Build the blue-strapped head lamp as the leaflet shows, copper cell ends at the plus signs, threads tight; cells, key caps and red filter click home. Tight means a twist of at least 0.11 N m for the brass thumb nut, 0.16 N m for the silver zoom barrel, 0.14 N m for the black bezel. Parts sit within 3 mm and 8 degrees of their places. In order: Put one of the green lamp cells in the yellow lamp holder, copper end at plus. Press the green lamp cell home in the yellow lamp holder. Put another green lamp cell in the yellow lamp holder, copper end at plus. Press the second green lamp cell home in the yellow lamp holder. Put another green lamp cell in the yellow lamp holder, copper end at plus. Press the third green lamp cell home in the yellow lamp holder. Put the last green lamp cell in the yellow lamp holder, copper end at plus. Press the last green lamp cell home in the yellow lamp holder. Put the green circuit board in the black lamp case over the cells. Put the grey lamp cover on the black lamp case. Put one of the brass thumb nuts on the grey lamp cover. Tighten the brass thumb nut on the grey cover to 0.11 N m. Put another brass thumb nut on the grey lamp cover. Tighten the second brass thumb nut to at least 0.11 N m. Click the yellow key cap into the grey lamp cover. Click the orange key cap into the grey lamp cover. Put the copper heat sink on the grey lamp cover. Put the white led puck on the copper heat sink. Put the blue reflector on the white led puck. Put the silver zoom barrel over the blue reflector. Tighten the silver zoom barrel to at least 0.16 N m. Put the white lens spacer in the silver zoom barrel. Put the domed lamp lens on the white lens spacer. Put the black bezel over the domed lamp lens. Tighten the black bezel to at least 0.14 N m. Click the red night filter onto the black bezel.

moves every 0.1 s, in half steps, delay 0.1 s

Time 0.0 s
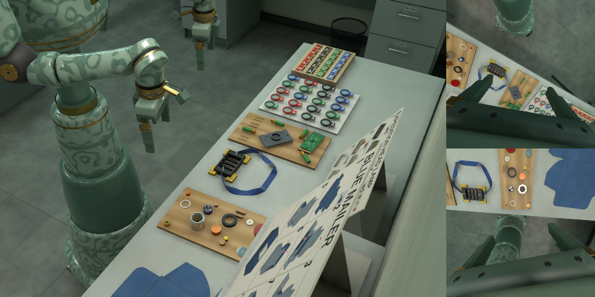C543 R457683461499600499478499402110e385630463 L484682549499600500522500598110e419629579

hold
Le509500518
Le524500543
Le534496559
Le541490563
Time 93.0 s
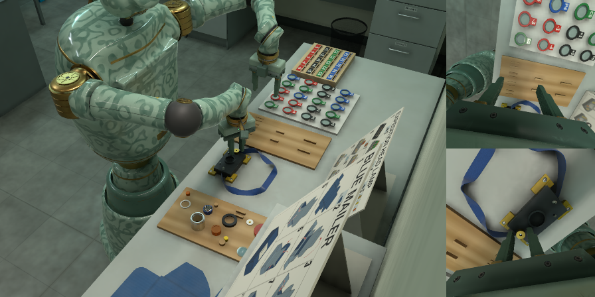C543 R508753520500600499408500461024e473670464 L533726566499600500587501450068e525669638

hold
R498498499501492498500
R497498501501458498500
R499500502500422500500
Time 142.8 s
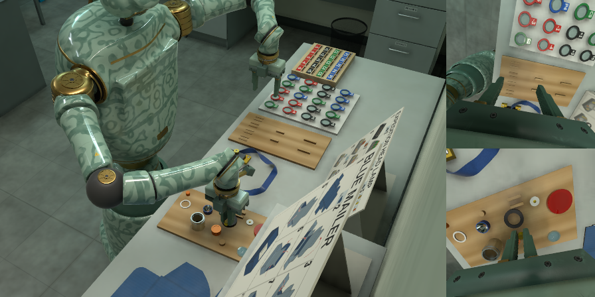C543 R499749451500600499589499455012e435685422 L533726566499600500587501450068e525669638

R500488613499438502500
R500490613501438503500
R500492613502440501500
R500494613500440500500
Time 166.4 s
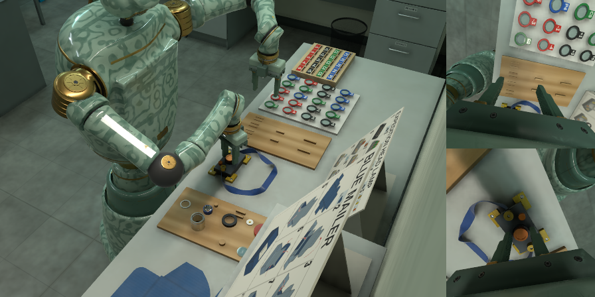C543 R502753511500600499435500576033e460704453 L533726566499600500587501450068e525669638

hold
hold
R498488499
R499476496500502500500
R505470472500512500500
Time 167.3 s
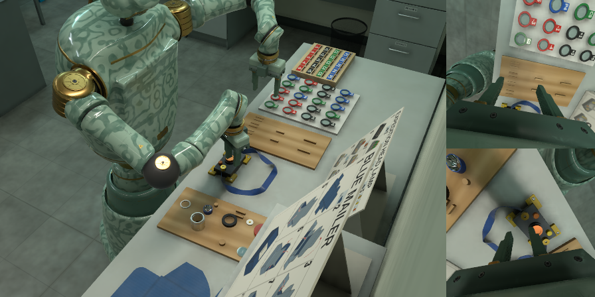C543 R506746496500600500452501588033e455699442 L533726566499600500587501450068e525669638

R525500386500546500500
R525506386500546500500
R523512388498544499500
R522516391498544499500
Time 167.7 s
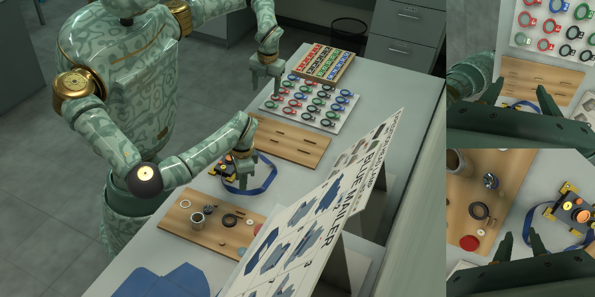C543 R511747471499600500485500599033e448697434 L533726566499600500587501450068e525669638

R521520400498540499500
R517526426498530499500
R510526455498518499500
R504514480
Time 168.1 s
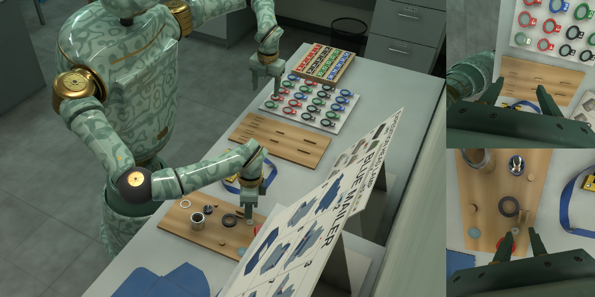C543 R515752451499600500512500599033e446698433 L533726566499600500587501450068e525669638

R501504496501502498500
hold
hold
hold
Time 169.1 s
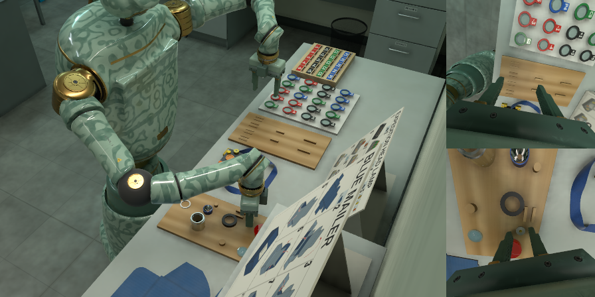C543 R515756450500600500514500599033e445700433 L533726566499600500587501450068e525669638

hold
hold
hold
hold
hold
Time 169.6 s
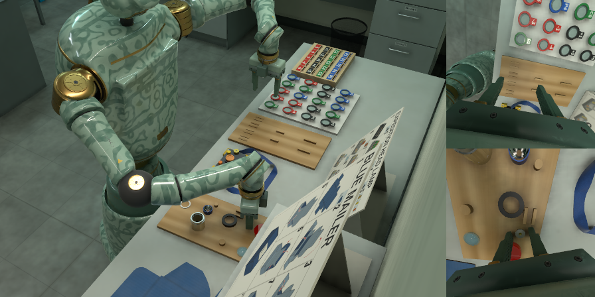C543 R515758450500600500514500599033e445701434 L533726566499600500587501450068e525669638

R500500500498500499492
hold
hold
R498498499
R498498499500500500496
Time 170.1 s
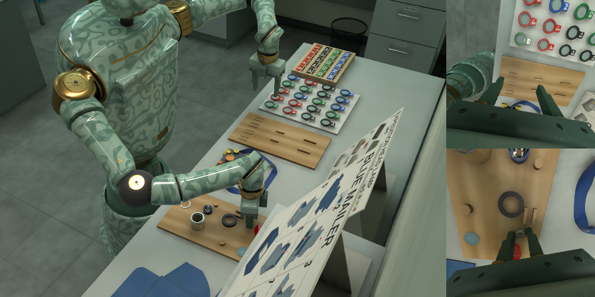C543 R515758450500600499514501599025e445701434 L533726566499600500587501450068e525669638

hold
R500500500500500500497
hold
hold
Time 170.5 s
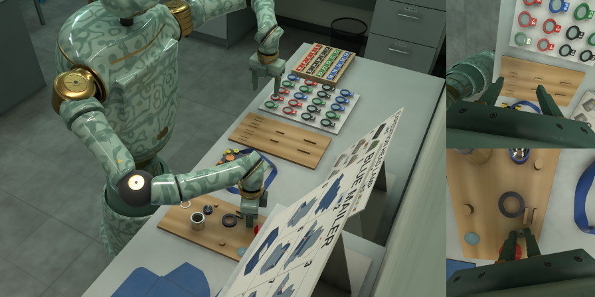C543 R515758450500600499514501599019e445701434 L533726566499600500587501450068e525669638

R497498501500500500490
hold
hold
hold
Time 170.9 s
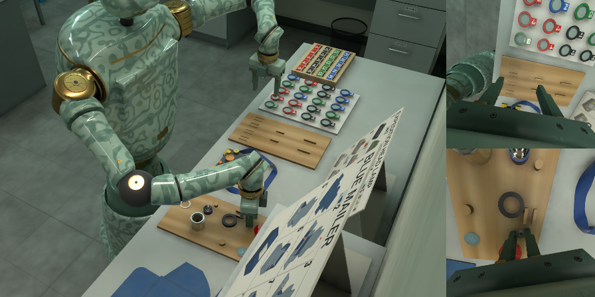C543 R515758450500600499514501599018e445701434 L533726566499600500587501450068e525669638

R500488500
R499476504500498500500
R493466527500494500500
R486462557500492500500
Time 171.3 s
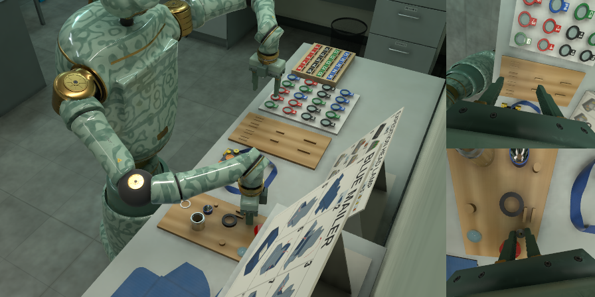C543 R515754453500600499512501599018e445699433 L533726566499600500587501450068e525669638

R480466584499488502500
R475474605501484503500
R475480614501482503500
R475484614502482501500
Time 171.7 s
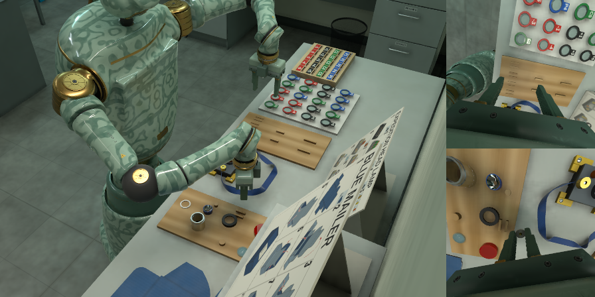C543 R510748474500600499500501600018e450697435 L533726566499600500587501450068e525669638

R474488616502482501500
R472494615500480500500
R473500613500480500500
R476506603502484501500
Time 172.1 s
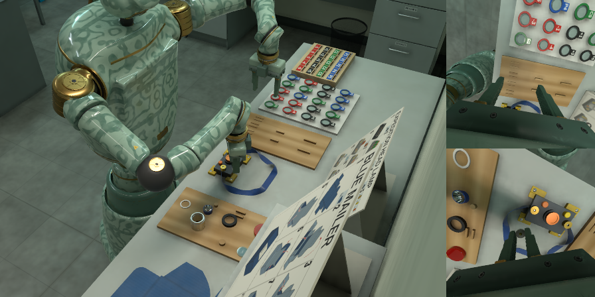C543 R505746499500600498486502599018e458696445 L533726566499600500587501450068e525669638

R482514578502488501500
R487518546500492500500e511522533
R493512521
hold
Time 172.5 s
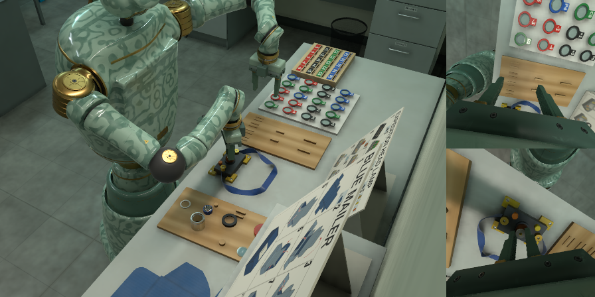C543 R502749510500600499480501598018e462699452 L533726566499600500587501450068e525669638

R499500502502500501500
hold
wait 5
R498500499
R498504499
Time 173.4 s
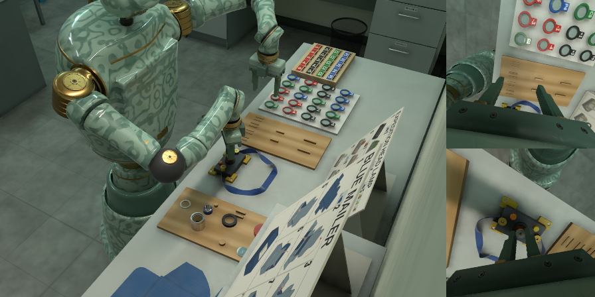C543 R502750511500600499480501598018e462700452 L533726566499600500587501450068e525669638

R498506499
R500506500
R500504500
R500504500
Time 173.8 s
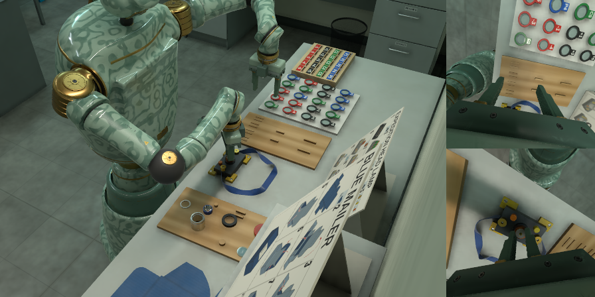C543 R502751511500600499480501598018e461701452 L533726566499600500587501450068e525669638

hold
hold
hold
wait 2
R498500499500500500510
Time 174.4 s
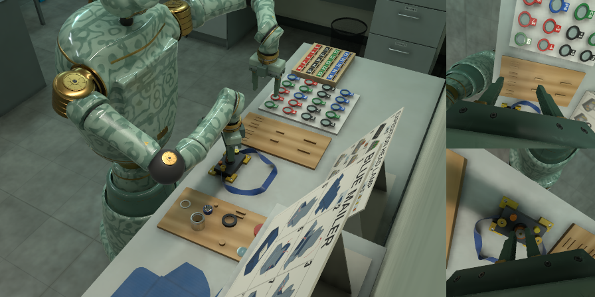C543 R502751511500600499480501598018e461701452 L533726566499600500587501450068e525669638

R498500499500500500507
hold
hold
hold
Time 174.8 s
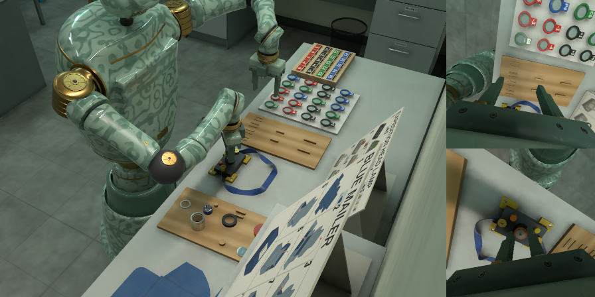C543 R502751510500600499480501598027e461701452 L533726566499600500587501450068e525669638

R500496500
R500496500500500500503
R499496502500500500504
hold
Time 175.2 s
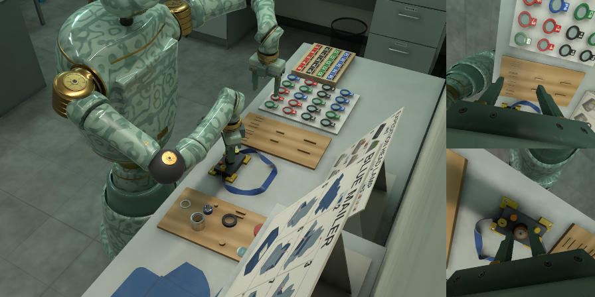C543 R502751511500600499480501598029e461700452 L533726566499600500587501450068e525669638

hold
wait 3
R498492499
R497484495
R489476469500494500500
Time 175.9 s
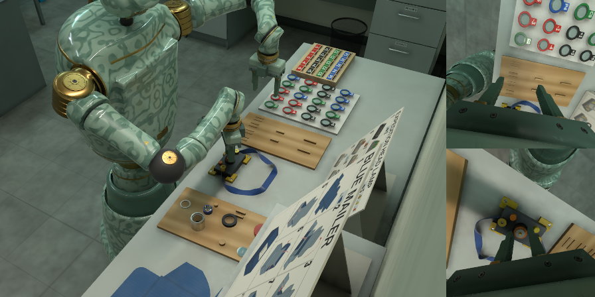C543 R502750510500600499480501598029e462699451 L533726566499600500587501450068e525669638

R478470438500488500500
R469478411500482500500
R463490392500478500511
R459500384499476502500
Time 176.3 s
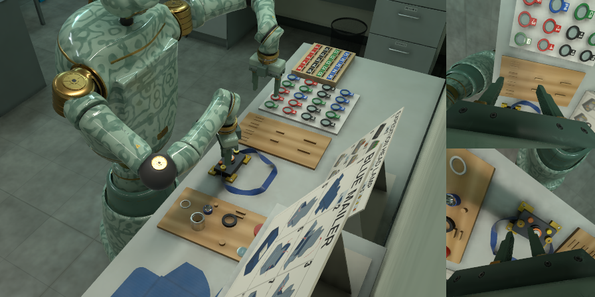C543 R497745495500600499470501595032e451697437 L533726566499600500587501450068e525669638

R457508384499476502500e410514434
R460516387499478502500e406520445
R462522394500480500500
R472528422498484499500
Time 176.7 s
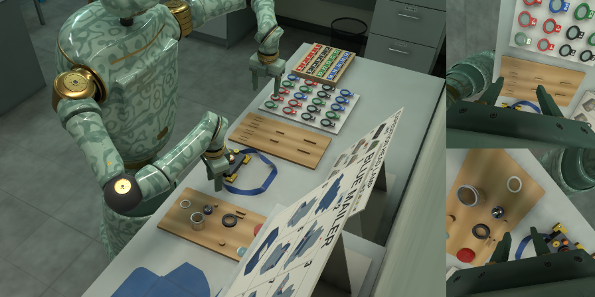C543 R488747470500600500454500589040e430700424 L533726566499600500587501450068e525669638

R482528452497490501500
R492518479
hold
hold
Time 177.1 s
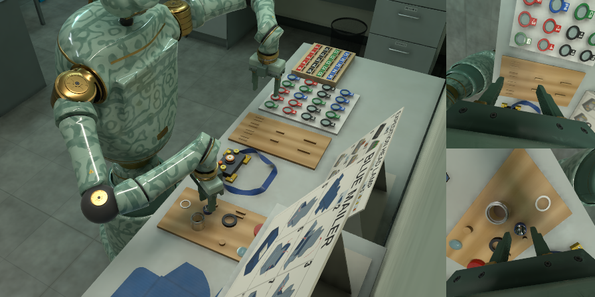C543 R485752461499600499448500585040e425702423 L533726566499600500587501450068e525669638

hold
hold
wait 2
R500514500
R500526500
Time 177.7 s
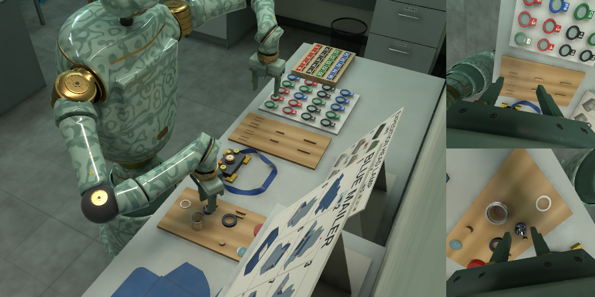C543 R485753461499600499448501586040e425703423 L533726566499600500587501450068e525669638

R497526501
R497518501
hold
R500502500
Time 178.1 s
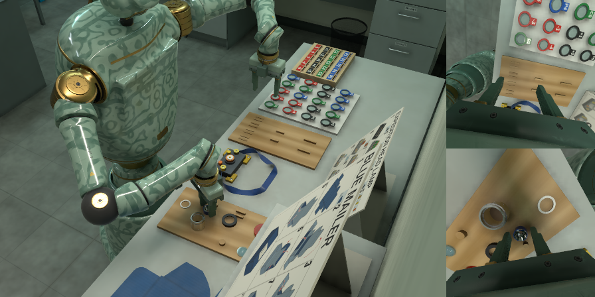C543 R485757461499600499448501586040e424705424 L533726566499600500587501450068e525669638

hold
R500498500501500498493
hold
hold
hold
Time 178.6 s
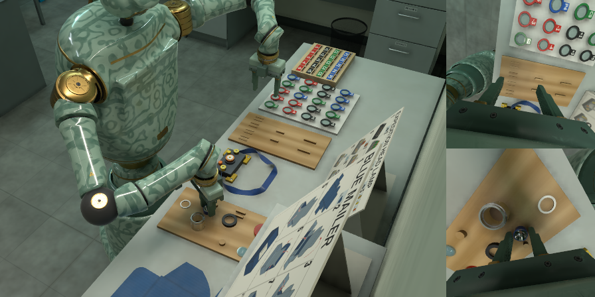C543 R485757461500600499448501586033e424705424 L533726566499600500587501450068e525669638

R497500501500498500496
hold
R500500500500500500497
hold
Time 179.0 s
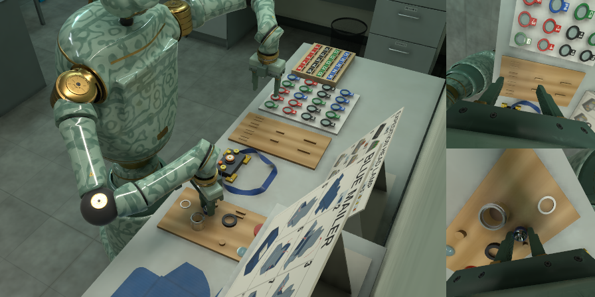C543 R485757461500600499448501585028e424706424 L533726566499600500587501450068e525669638

hold
R500498500500500500490
hold
hold
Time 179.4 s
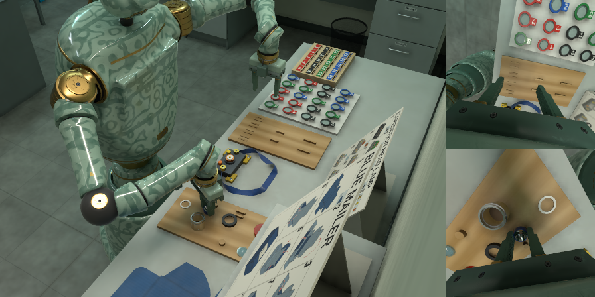C543 R485757461500600499448501585027e424706424 L533726566499600500587501450068e525669638

hold
R497486501
R500472506
R508462528500494500500
R518458556499488502500
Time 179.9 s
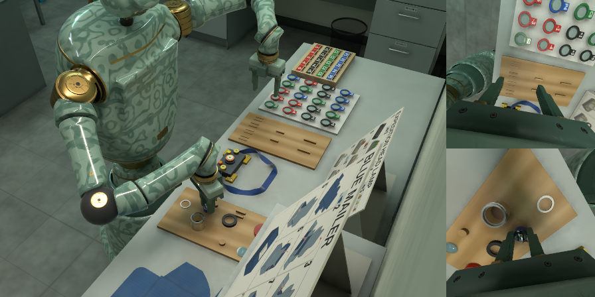C543 R485753463500600499447501585027e427703424 L533726566499600500587501450068e525669638

R529462587499482502500
R536468606500476500500
R540476613502474501500
R539484615502476501500e588502574
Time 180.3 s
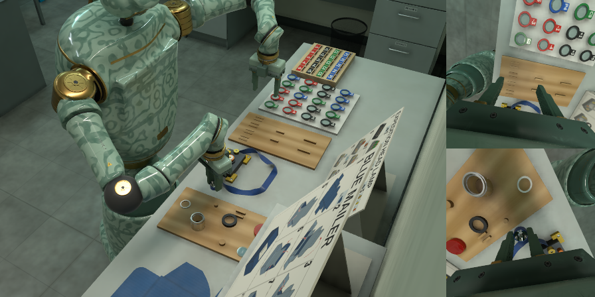C543 R493746482500600499435501576027e446699433 L533726566499600500587501450068e525669638

R537492615501476498500
R535500608501476498500
R527510582501482498500
R515518551503490499500
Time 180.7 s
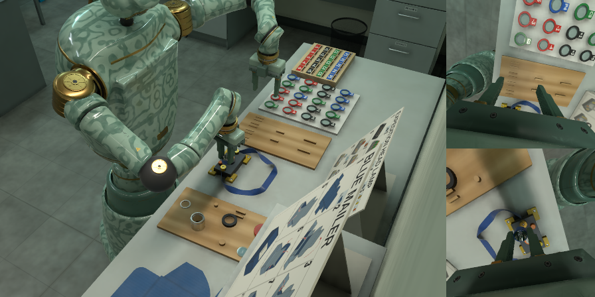C543 R501745506499600498422500563027e460700450 L533726566499600500587501450068e525669638

R507514523503496499500
R503506505
hold
hold
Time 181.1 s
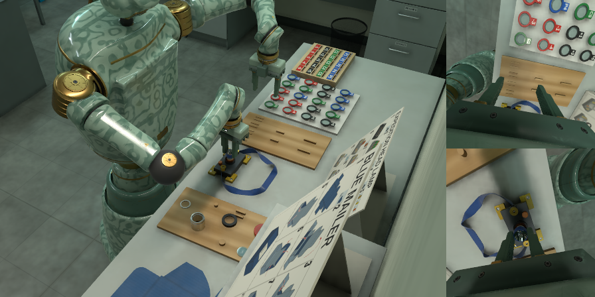C543 R502747511500600499421500561027e461702453 L533726566499600500587501450068e525669638

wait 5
R498500499
R498504499
R498506499500498500500
R500508500
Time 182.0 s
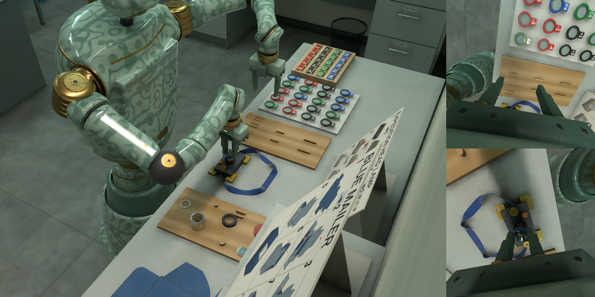C543 R502748510500600499420500560027e461703453 L533726566499600500587501450068e525669638

R500508500
R500506500
hold
hold
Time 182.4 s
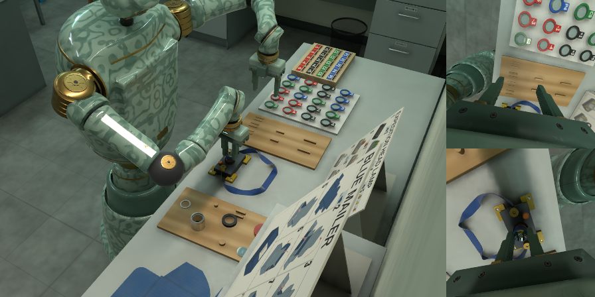C543 R502750510500600499420500560027e460704453 L533726566499600500587501450068e525669638

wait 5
R498502499
hold
hold
R498502499500500500510
R498502499500500500506
hold
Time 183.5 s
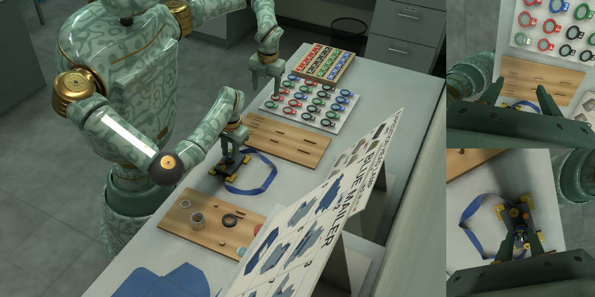C543 R502750510500600500420500560033e460704453 L533726566499600500587501450068e525669638

hold
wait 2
R500486500
R497472495
R488466471
